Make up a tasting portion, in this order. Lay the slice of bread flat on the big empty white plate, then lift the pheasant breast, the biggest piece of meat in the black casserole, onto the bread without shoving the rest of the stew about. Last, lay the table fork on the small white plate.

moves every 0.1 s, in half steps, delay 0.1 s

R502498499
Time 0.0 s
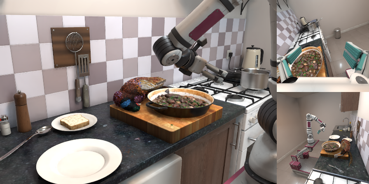C517 R564542464570534563555532423120e587467403

R490500503501500504500
R473502507501502512500
R450506513501504522500
R431510517502504530500
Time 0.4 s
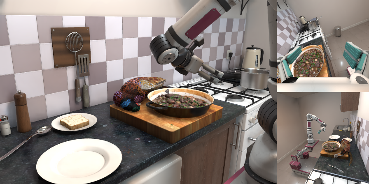C517 R560543465568538563552535422120e586468404

R419514521503506535500
R415514522501506536500
R416514523501506536500
R417512522499508537500
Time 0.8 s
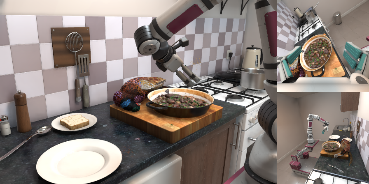C517 R542547470560553560538548421120e577469405

R415512522499510537500
R415514522499510537500
R416514520498510536500
R416512520498510536500
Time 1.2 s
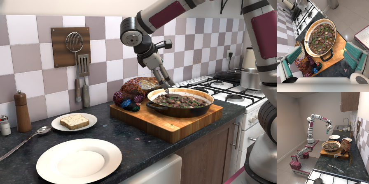C517 R523550474548568555517555418120e568472408

R415512522498510536500
R416512520496512535500
R415514522496514535500
R415514522496514535500
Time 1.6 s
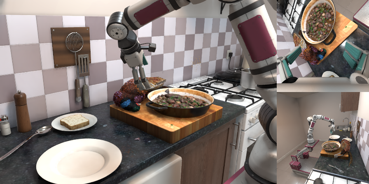C517 R504553479535580549495554416120e560476412

R415512522496512535500
R415512522493514535500
R415512522493516535500
R415512522493516535500
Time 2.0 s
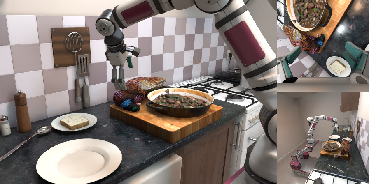C517 R485557484519588543472547416120e551482417

R415512519492514533500
R416512520490516531500
R415512522489516533500
R415512522489516533500
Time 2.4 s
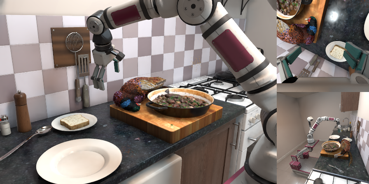C517 R466560488503594535452532418120e542490424

R413510520486516532500
R413510520485518530500
R417512522486518529500
R418512519486516529500
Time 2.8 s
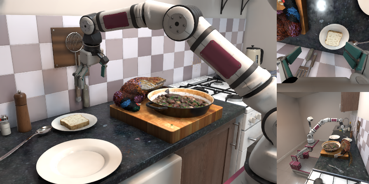C517 R447563493486596526437512423120e534501433

R433508516489514525500
R451504510491510519500
R473500507494504512500
R491498504
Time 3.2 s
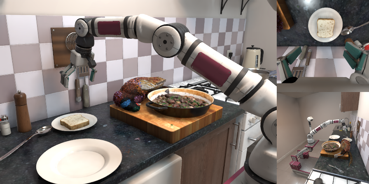C517 R434565496474594520429496429120e527514440

hold
hold
hold
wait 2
R503492498
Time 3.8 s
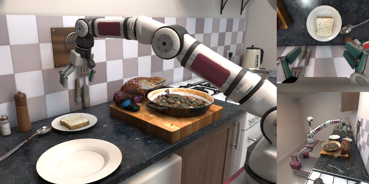C517 R433565496473594520430494429120e526516441

hold
hold
hold
R503498500
R501508502e497502500
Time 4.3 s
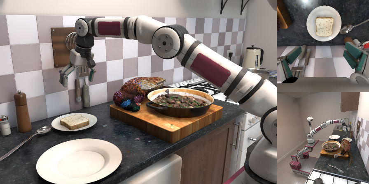C517 R434565496473594520430494429120e526515441

R500522503e500506503
R500538503e499508506
R502546503e501508504
R502552499e501510502
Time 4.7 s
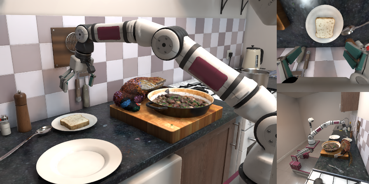C517 R433572497473594520429494429120e526517441

R502548499e501514502
R504540499e500516503
R504536499e501518504
R503534498e501520504
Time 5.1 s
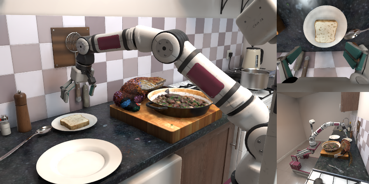C517 R433583497473594520429494429120e526519442

R505536497e500522503
R505540497e501524502
R505538497e502526503
R505524497e502524503
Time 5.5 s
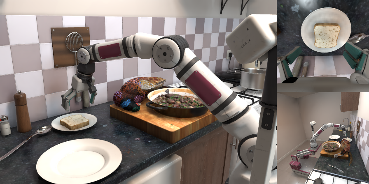C517 R433592497473594520430494429120e527524442

R505508497
hold
hold
hold
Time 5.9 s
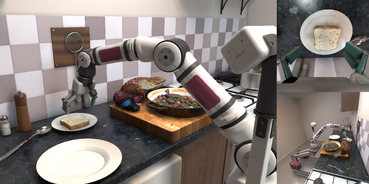C517 R434594496473594520430494429120e528526442

hold
R493510500494502492500
R484522499488502484500
R480532500487500478500
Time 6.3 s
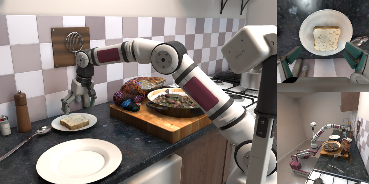C517 R432596496477596517429495430120e526528443

R480532500487500478500
R484540499487502482500
R489546498491502487490
R494542499495500493500
